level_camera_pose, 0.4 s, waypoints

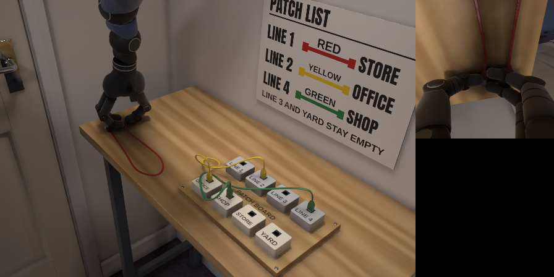R -237 601 982, -15 98 12, -90 -8 -44, 5, tips 0 -15 158, 15 13 160, -15 12 160. Base. Camera 605, 0 55 83, 100 -1 0
R441650495485598512410492456005t500500500i500500500m500500500 B500500500

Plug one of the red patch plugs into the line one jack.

R441650496485598512410492456000t500506497i500495498m500495498
